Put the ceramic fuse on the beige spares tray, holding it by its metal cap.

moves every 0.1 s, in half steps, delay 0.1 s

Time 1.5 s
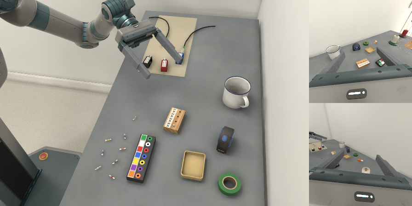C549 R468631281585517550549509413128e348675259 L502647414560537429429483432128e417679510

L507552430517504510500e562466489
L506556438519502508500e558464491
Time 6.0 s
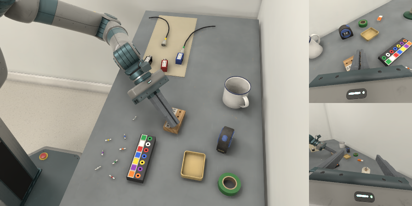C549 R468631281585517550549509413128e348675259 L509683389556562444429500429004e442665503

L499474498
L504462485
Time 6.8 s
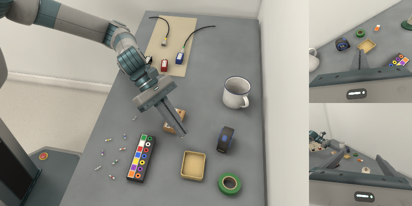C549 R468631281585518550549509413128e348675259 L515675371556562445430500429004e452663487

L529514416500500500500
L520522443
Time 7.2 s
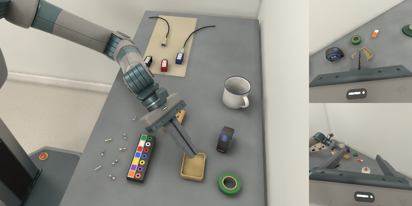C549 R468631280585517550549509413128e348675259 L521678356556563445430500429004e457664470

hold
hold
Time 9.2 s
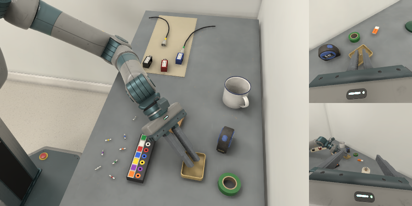C549 R467631281585517550549509413128e348675259 L521685355556562445430500429022e454668469

L485454516500500500507
L477434522
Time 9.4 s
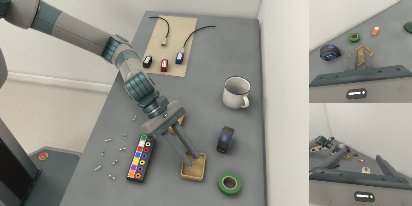C549 R468631281585517550549509413128e348675259 L520683356556562445430500429029e454667469

L470420530500500500540
L466416535500500500540e520464527
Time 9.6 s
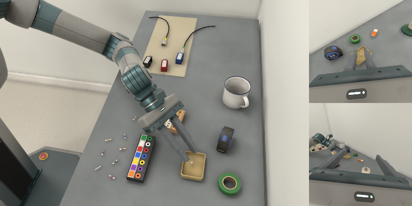C549 R468631281585517550549509413128e348675259 L519679357556562445430500429029e455666470

L468424534500500500522
L474438529
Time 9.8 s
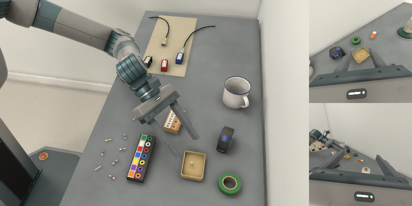C549 R467631281585517550549509413128e348675259 L516671360556562445430500429069e457663473

L480460520
hold
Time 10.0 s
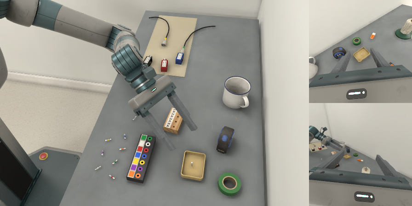C549 R467631281585517550549509413128e348675259 L513664363556562445430500429080e458660475

hold
hold
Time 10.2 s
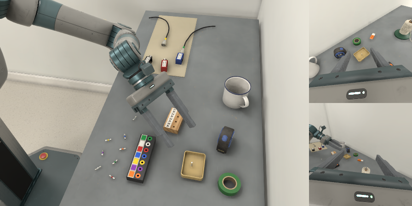C549 R467631281585517550549509413128e348675259 L512663364556562445430500429080e459659476

hold
hold
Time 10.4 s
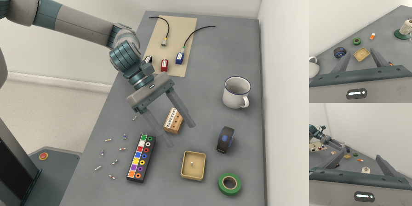C549 R468631280585517550549509413128e348675259 L512663364556562445430500429080e459659476

hold
hold
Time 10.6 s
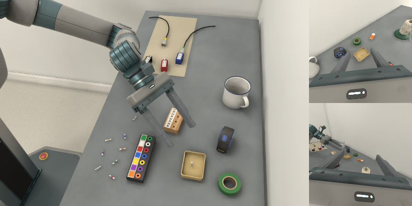C549 R467631281585517550549509413128e348675259 L512663364556562445430500429080e459659476

hold
hold
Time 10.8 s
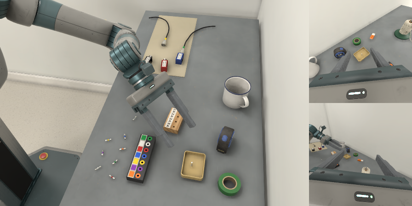C549 R467631281585517550549509413128e348675259 L512663364556562445430500429080e459659476

hold
hold
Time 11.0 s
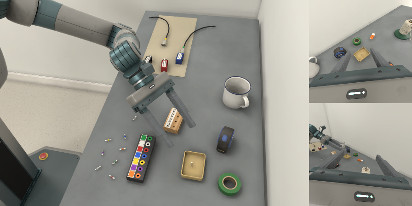C549 R467631281585517550549509413128e348675259 L512663364556562445430500429080e459659476

done
